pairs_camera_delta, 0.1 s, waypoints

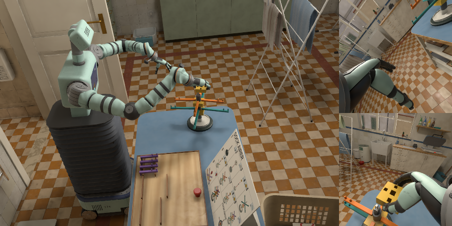R 172 -139 1738, 21 30 93, 97 6 -24, 51, tips 13 8 104, 20 71 105, 6 71 105. L -41 -273 2165, 10 79 61, -99 10 3, 81, tips 13 10 103, 18 -89 104, 3 -90 105. Base. Camera 1256, -10 -78 -61

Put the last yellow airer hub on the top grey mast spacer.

R: position x=-1 y=+0 z=+3 rotation rx=+0.1 ry=+0.0 rz=-0.1 grip=-15 thumb thumb_x=+1 thumb_y=+19 thumb_z=-2 index index_x=-1 index_y=-8 index_z=+0 middle middle_x=-1 middle_y=-9 middle_z=-2 | L: position x=+0 y=+0 z=+0 | base forward=+0 left=+0 turn_left=+0.0
